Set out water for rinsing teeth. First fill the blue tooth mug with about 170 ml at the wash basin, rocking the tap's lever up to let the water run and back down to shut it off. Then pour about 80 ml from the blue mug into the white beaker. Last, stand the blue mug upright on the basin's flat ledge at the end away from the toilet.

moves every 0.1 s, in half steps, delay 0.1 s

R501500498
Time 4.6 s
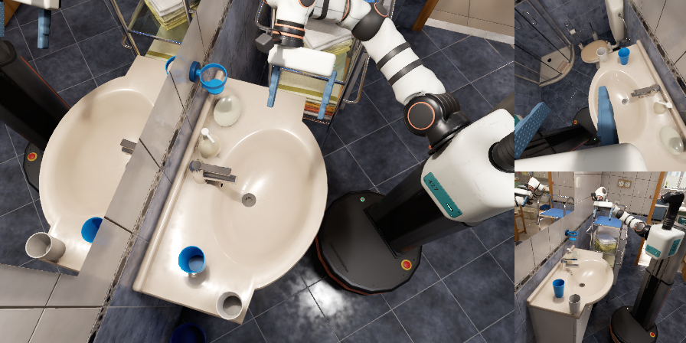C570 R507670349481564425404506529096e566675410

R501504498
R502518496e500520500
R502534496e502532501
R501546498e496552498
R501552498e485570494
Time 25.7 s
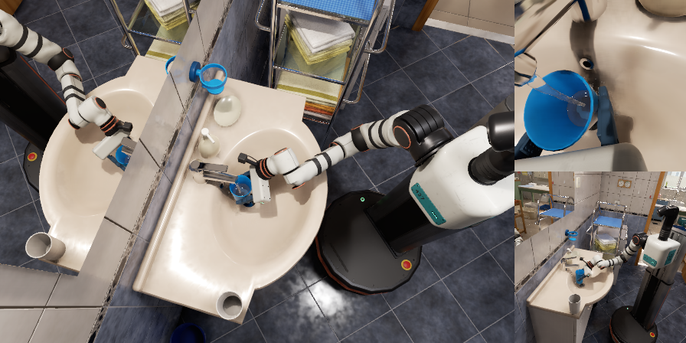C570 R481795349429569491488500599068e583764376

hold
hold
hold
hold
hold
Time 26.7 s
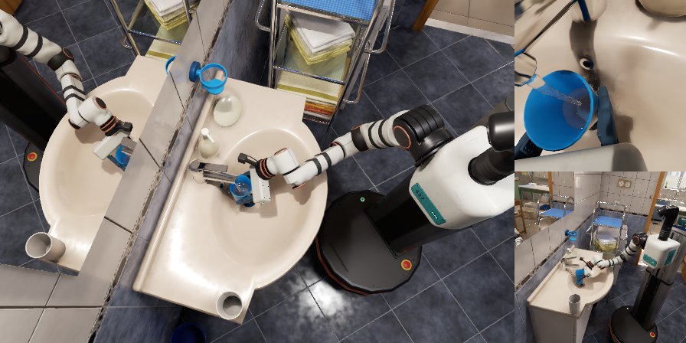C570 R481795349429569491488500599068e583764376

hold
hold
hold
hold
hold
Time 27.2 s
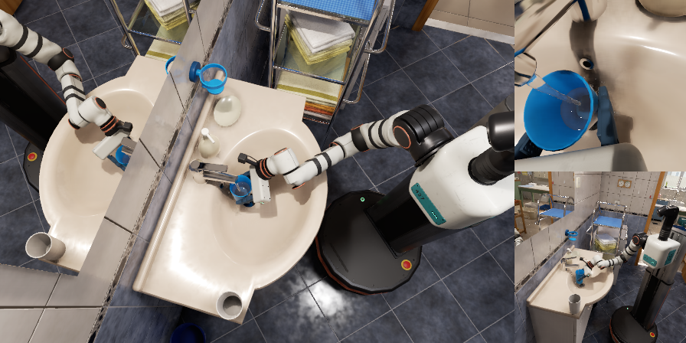C570 R481795349429570491488500599068e583764376

hold
hold
hold
hold
hold
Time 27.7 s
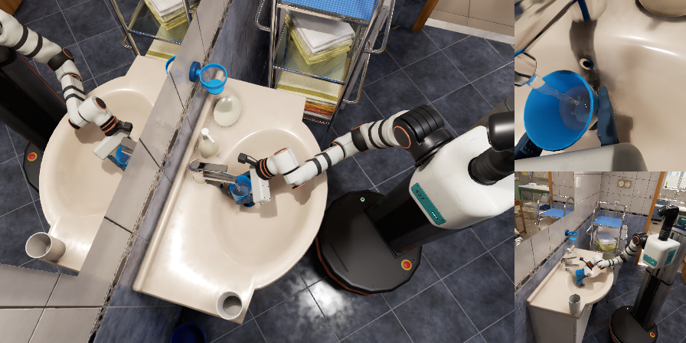C570 R481795349429570491488500599068e583764376

hold
hold
R503496490
R505494478
R508488459
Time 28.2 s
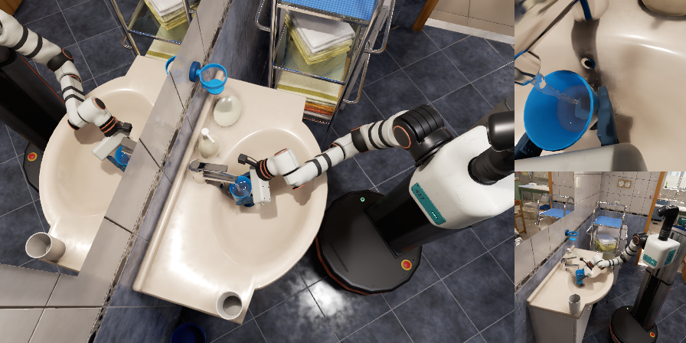C570 R481795348429570491488500599068e583765375

R510484442
R512484434
R509482435
R501470446498504499500
R492458460497508501500
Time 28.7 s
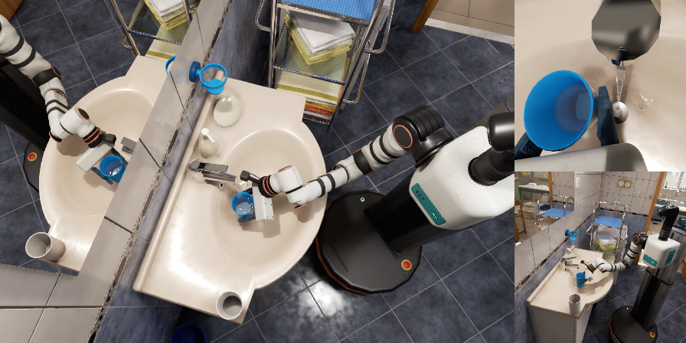C570 R483790332429570492488499599068e584769358

R475440466499508502500
R458426471500510500500
R443422479498510499500
R431424484497510501500
R424436490499510502500
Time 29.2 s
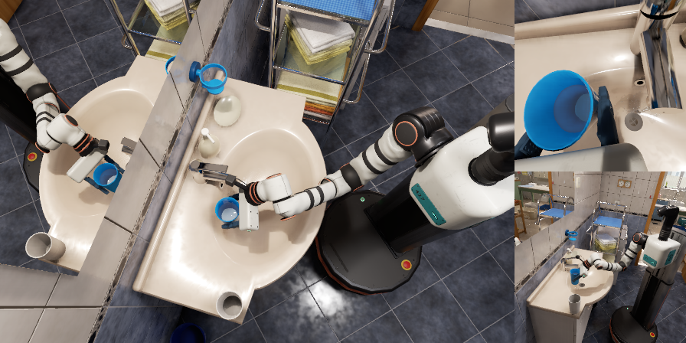C570 R471773324428570498498500600068e572763343

R421448495499508502500
R424468499499508502500
R432486501499506502500
R446500499499506502500
R462508500499504502500
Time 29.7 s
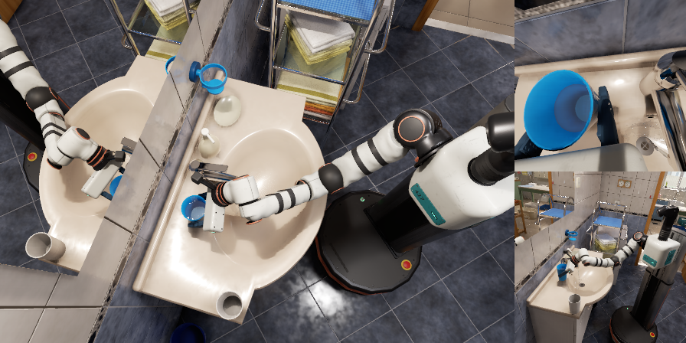C570 R450764323429570505507500600068e553747336

R478514502498502504500
R493520501
R502522501
R503518499500500500500
R503508499
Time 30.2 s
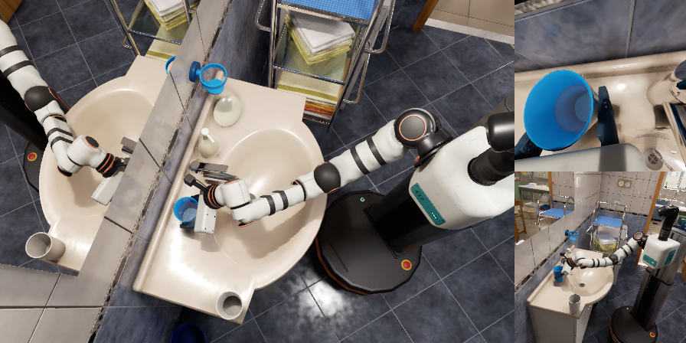C570 R445770324428569506509500600068e549743335

hold
hold
R503500499500500500528
hold
hold
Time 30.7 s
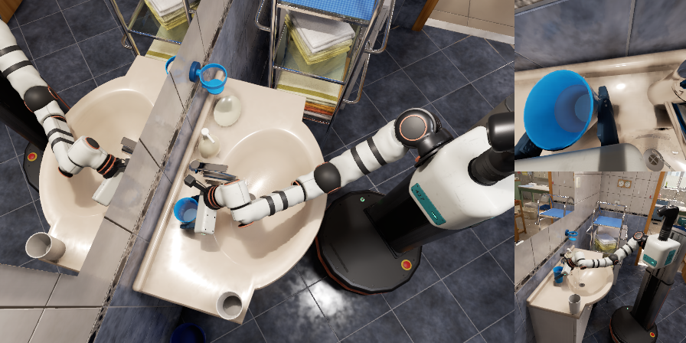C570 R445770324428570506509500600084e549743335

R502498501
R504498502
R505496507
R509492514
R522480509
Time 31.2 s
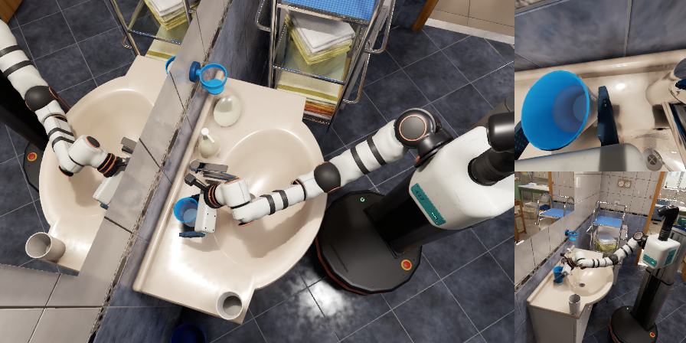C570 R446770325428569506509500600096e550744336

R538466502
R556448497
R569436498500502500488
R576430501499504497500
R577428509498508495470
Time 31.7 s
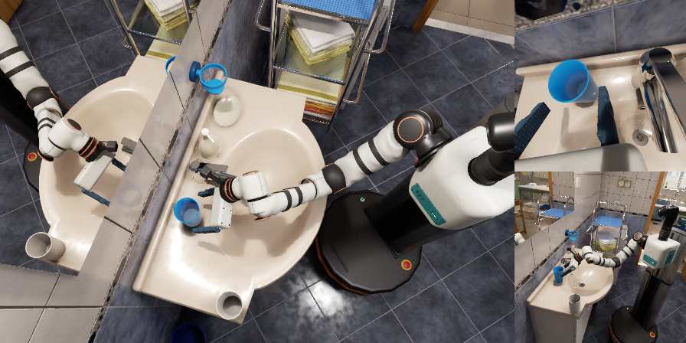C570 R459757325428569506509501600096e555751337

R574430523497512496500
R569436536499514497483
R560452549501514498500
R546474558500514500496
R528500567504514502500
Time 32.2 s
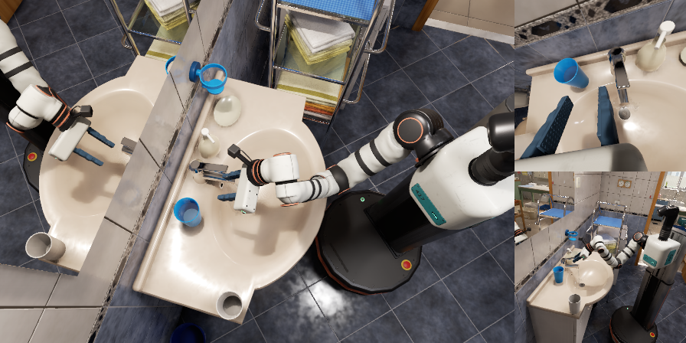C570 R477741335429570511518502598049e558753337

R509520568505514503500
R494530551505512503500
R480534530504508502496
R469536516
R467532507500500500490
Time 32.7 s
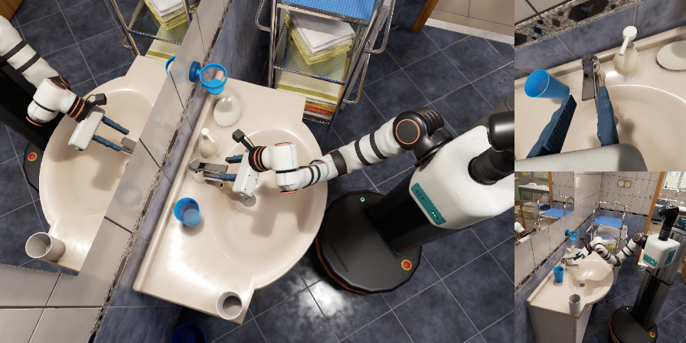C570 R475749349430568520528500596044e560757353

R477520497
R490508488
R499500488
hold
R501498498
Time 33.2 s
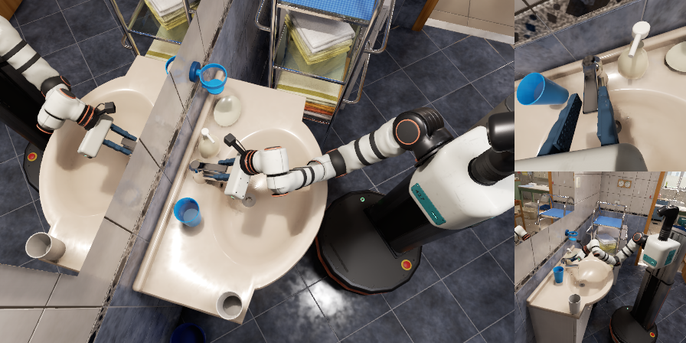C570 R471752347430568520527500596034e560757352

R501498498502500501483
R503498499
hold
hold
hold
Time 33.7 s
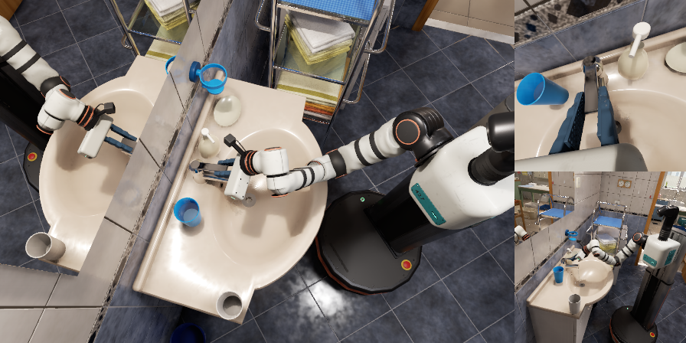C570 R471752348429568520527499596024e560757351

hold
hold
R503498499500500500490
hold
hold
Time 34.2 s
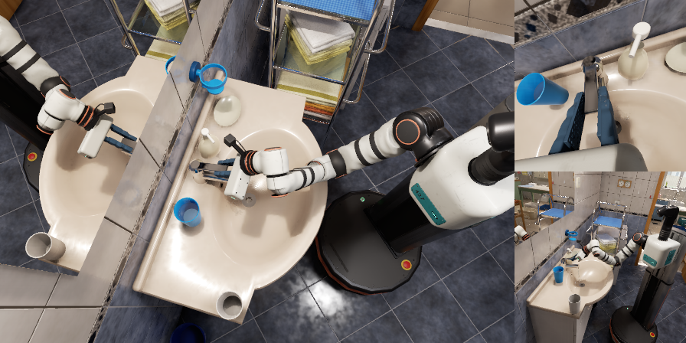C570 R471752348429568520527499596024e560757351

hold
hold
hold
R503500499499500502500
R505502498501500507500
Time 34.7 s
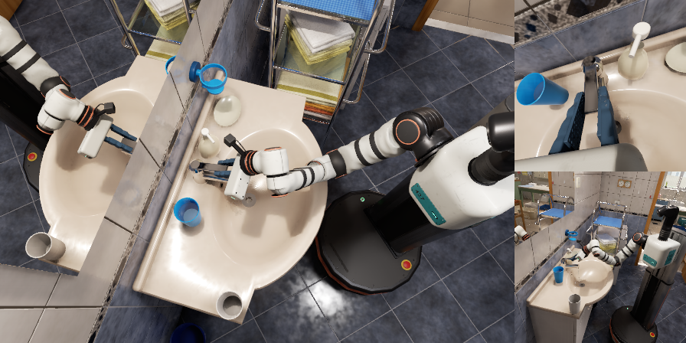C570 R471752348429568520527500596024e560757351

R505506498503500511500
R508510497503500515500
R508512497506500519500
R508512497505500516500
R508510497503500511500
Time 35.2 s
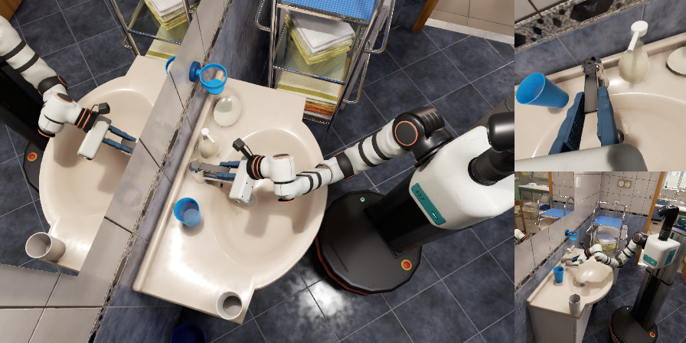C570 R472755347419555523528500596024e568763352

R507508499502500505500
R505506498501498503500
hold
hold
R505504498501500498520
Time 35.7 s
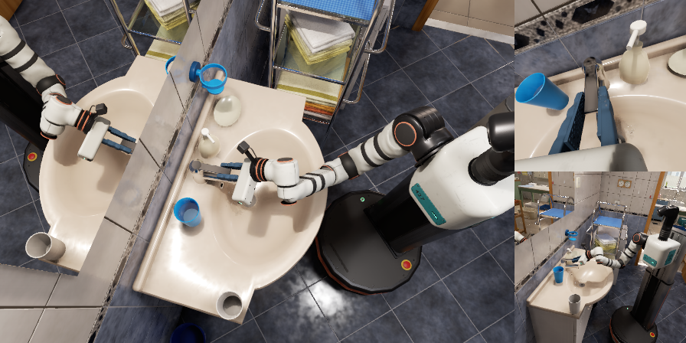C570 R473755347417551524528500596024e571764352

hold
hold
hold
R502498501
R504496505
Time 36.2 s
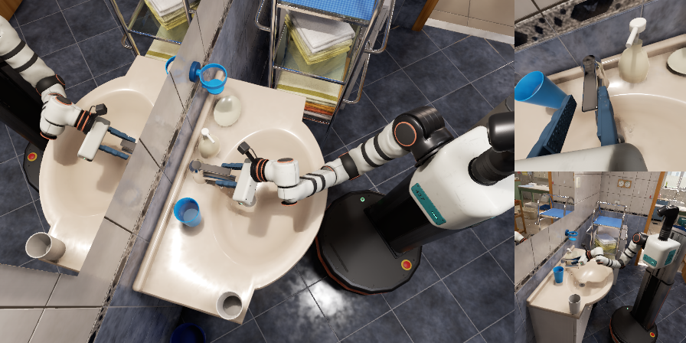C570 R473756347418551524528499596044e571764352

R511494508
R526486502
R539478495500500500504
R543476486498498499500
R541482478497498496520
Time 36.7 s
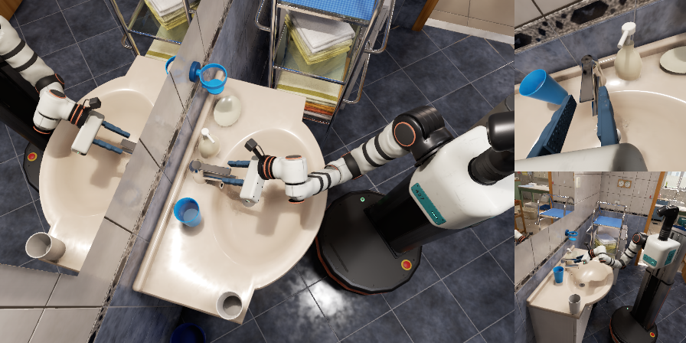C570 R479753347417552523527500596044e573765353

R534496461497496492500
R523508442495492488518
R504514432494490490500
R481518433497488494518
R451520443500488500500
